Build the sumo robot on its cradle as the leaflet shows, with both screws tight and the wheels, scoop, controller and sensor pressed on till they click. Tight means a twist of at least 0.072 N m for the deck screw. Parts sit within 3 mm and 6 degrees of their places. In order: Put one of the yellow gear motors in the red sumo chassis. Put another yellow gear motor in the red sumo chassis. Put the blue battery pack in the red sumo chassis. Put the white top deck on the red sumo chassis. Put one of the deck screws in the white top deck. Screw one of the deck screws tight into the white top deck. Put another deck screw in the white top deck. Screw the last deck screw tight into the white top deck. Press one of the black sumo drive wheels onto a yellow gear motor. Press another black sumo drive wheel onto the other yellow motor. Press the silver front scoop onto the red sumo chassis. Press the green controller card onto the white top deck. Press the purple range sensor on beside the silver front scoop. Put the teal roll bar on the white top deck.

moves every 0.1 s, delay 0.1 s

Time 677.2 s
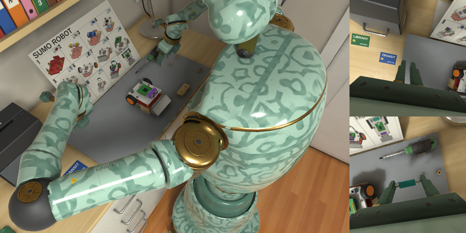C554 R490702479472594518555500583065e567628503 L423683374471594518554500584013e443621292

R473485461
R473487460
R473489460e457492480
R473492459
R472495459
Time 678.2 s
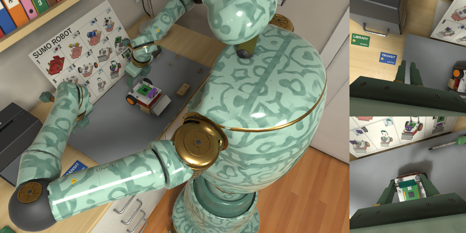C554 R463696441473594518555500583065e526625482 L422683374471594518554500584013e443621292

R501500500500500500500
hold
hold
R501502500
R501504501
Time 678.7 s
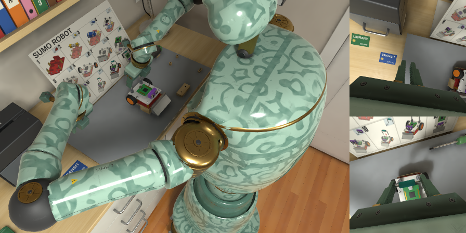C554 R463697440473594518555500583065e525626482 L422683374471594518554500584013e443621292

R500505500
R500506500
R501506500
R501508500
R501511500
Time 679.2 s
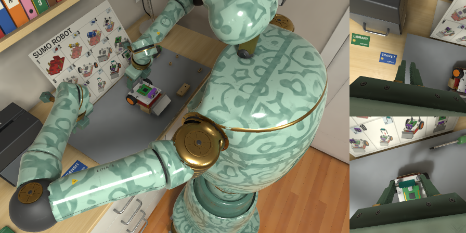C554 R463699440472594519555499583065e525627482 L423683373471594518554500584013e443621292

R501513501
R499509501
R500502500
hold
hold
